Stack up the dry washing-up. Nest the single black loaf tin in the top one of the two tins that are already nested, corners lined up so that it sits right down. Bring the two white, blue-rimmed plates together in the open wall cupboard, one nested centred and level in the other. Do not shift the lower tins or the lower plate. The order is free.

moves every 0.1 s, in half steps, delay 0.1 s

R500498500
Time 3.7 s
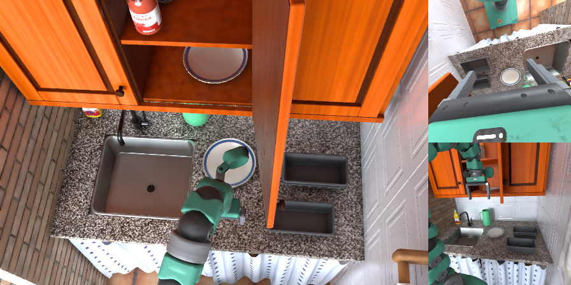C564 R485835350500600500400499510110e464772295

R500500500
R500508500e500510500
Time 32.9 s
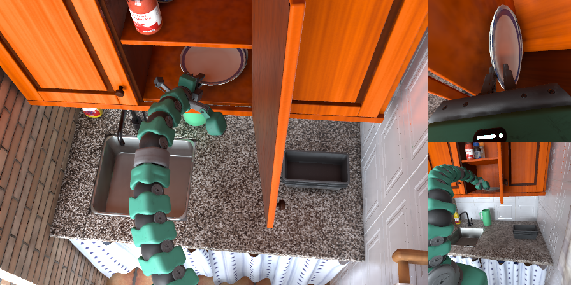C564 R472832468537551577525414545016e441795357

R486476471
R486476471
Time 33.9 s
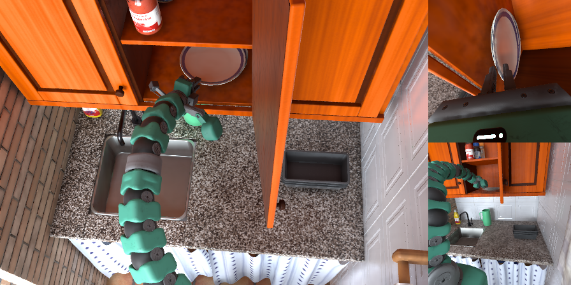C564 R469827462538551577525414545016e435791351

hold
R501500503
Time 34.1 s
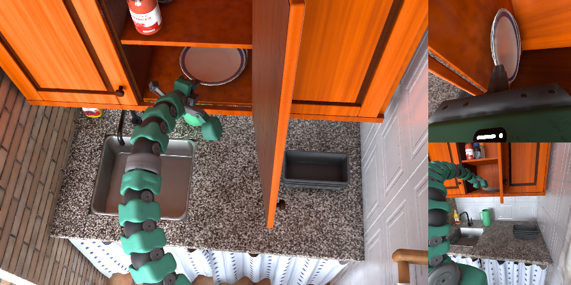C564 R469827462538551577525414545000e435790351

R502504511
R504508515
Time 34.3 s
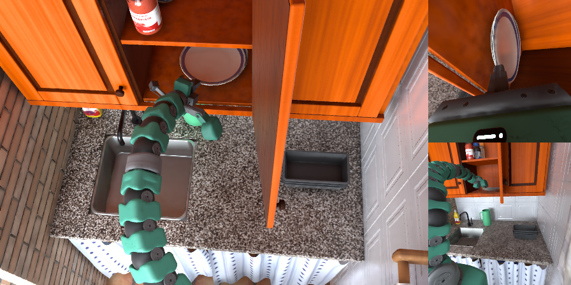C564 R469828463538551577525414545000e435791352

R506508516
R509508516
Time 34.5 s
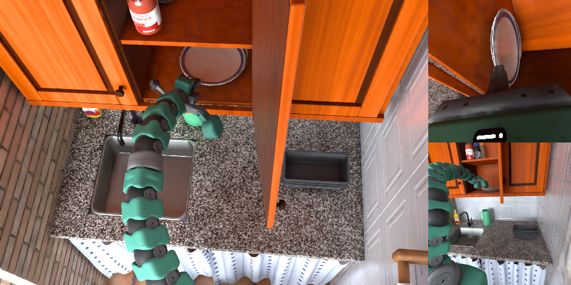C564 R470829464538551577525414545000e437792353

R509508516
R507506514
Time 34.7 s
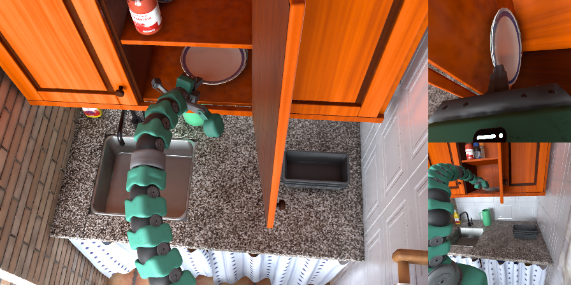C564 R471830466538551577525414545000e438793355

R507504512
R507504507
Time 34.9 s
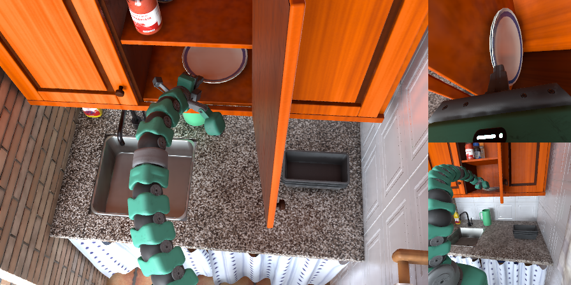C564 R471831468538551577525414545000e440794357

hold
R496492488
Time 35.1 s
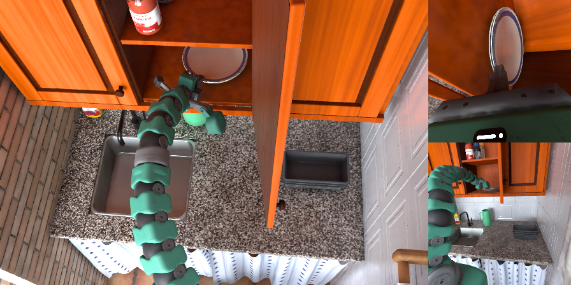C564 R472832469538551577525414545000e441795358

R485478468
R477468455
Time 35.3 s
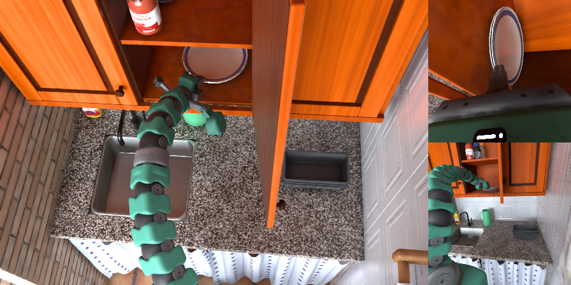C564 R472832468537551577525414545000e440795357

R474464453
R482476466
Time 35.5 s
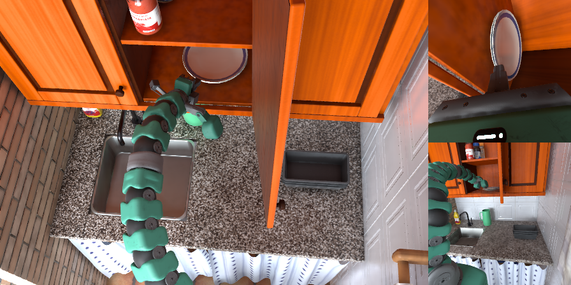C564 R469827462537551578525414544000e436791353

R491486484
hold
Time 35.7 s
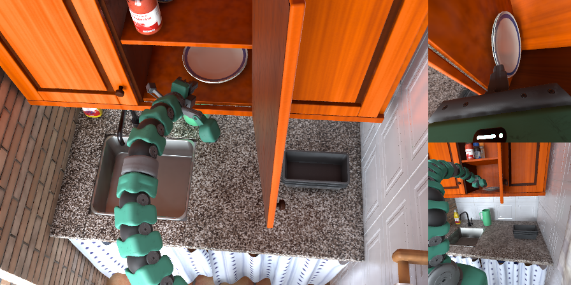C564 R467825459537551577525414544000e433789349

R500498500
hold
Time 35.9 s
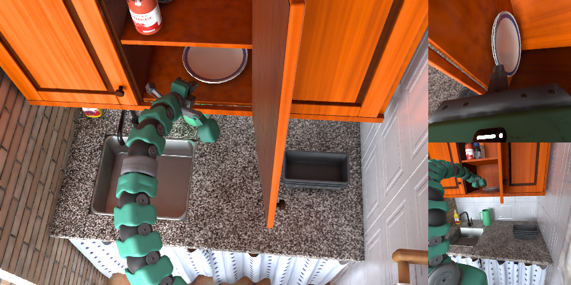C564 R467826459538551577525414545000e433789349

R495492489500500500540
R488488475500500500540
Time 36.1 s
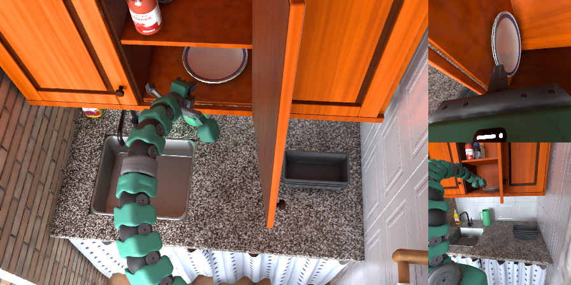C564 R467825459538551577525414545000e433789349

R479480457500500500540
R474476439500500500533
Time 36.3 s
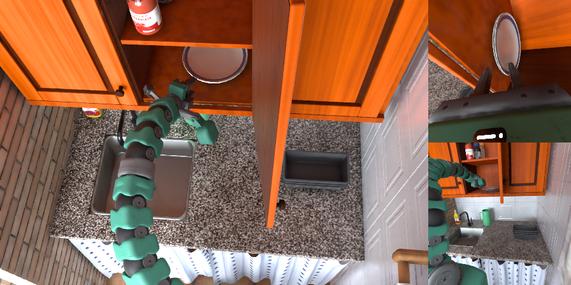C564 R465824456537551578525414545046e431788346

R468470430
R466470426
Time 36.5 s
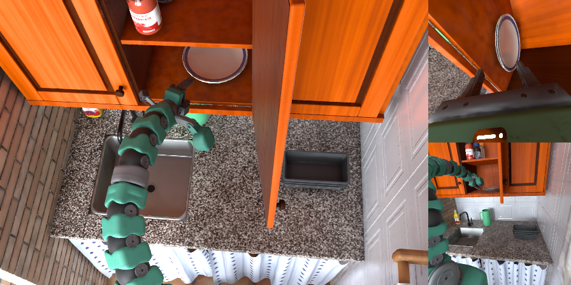C564 R463821449537551578525414544070e427785341

R471474436
R479480452
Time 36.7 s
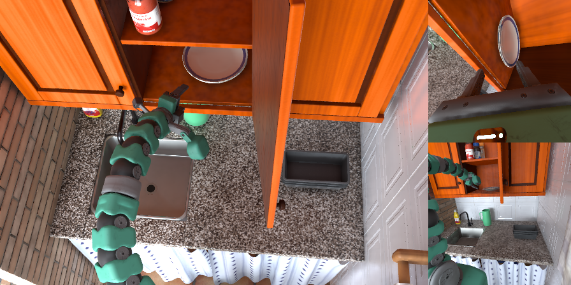C564 R459818442537550578525414544070e423782333

R488488472
R493494488
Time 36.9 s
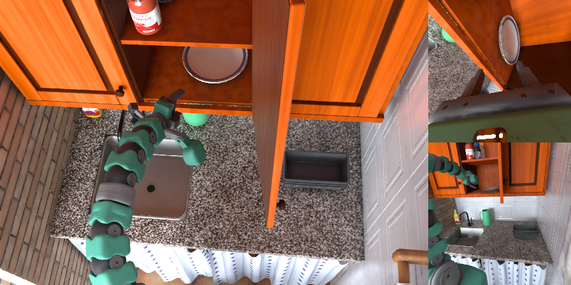C564 R457817437537551578525414544070e420780328

hold
hold
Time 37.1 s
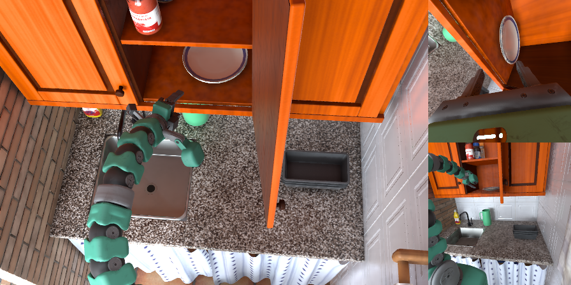C564 R457817437537551578525414544070e419780326

hold
hold
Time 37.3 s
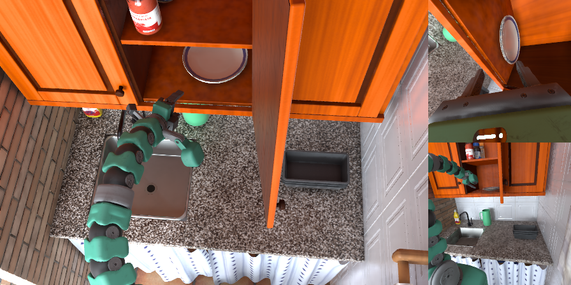C564 R457817437537551578525414545070e419780327

hold
R500498500
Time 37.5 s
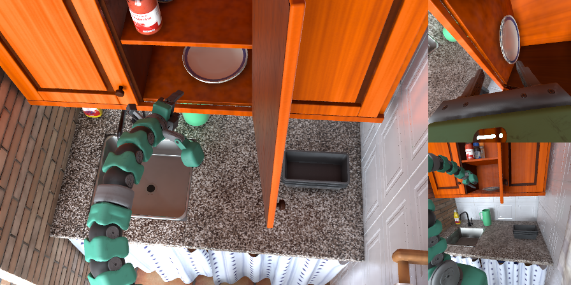C564 R457817437537551578525414545070e419780327

hold
hold
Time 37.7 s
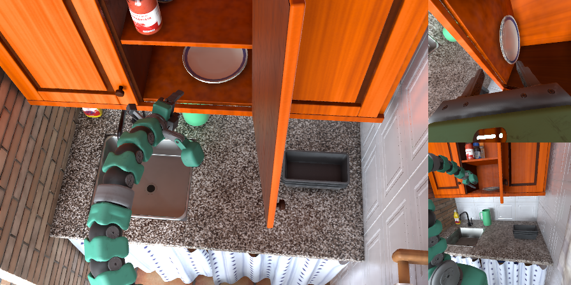C564 R457817437537551577525414545070e419780327

hold
hold
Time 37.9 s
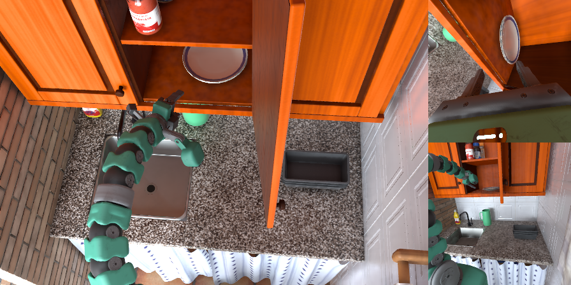C564 R457817437537551577525414545070e419780327

hold
hold
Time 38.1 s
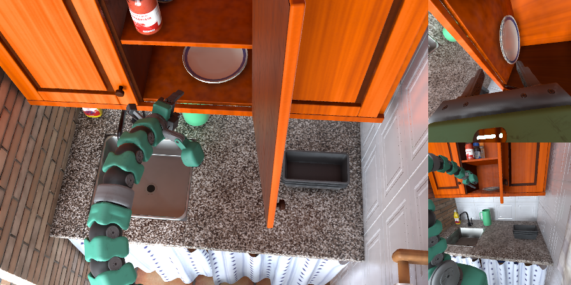C564 R457817437537551578525414545070e419780327

hold
hold
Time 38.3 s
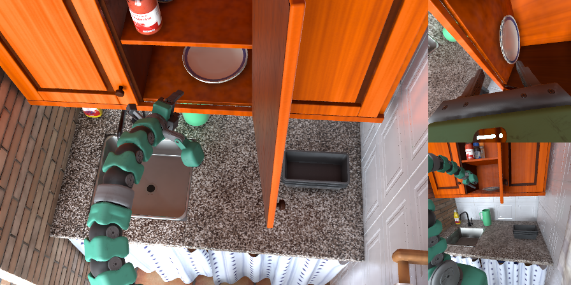C564 R457817437537551578525414545070e419780327

hold
hold
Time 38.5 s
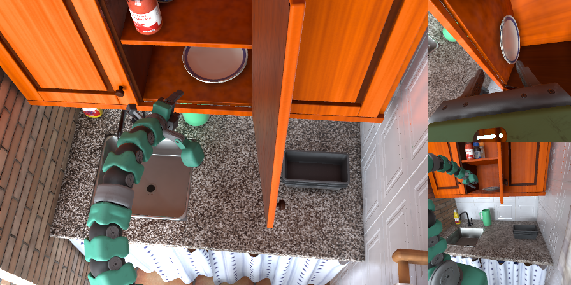C564 R457817437537551578525414545070e419780327

hold
hold
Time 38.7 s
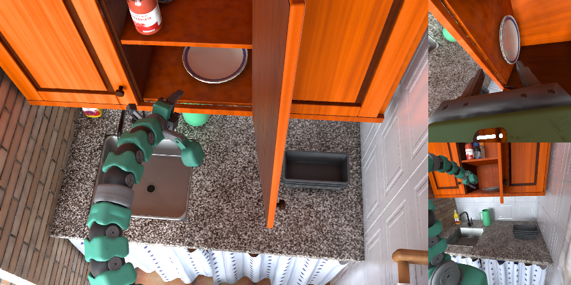C564 R457817437537551578525414545070e419780327

hold
hold
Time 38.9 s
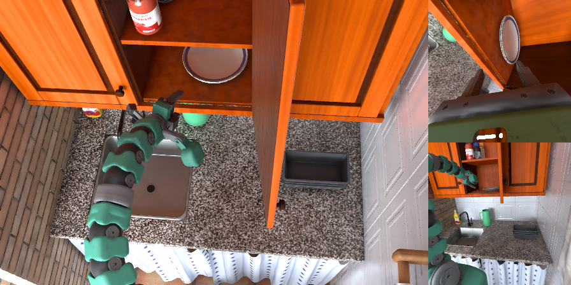C564 R457817437537551578525414545070e419780327

hold
hold
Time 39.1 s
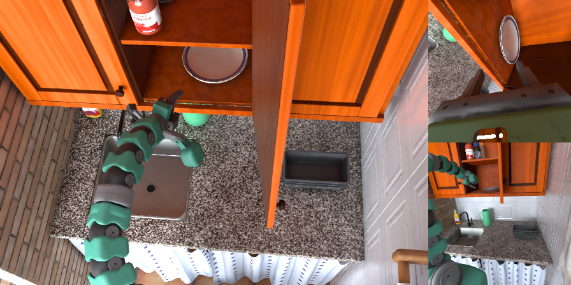C564 R457817437537551578525414545070e419780327

done
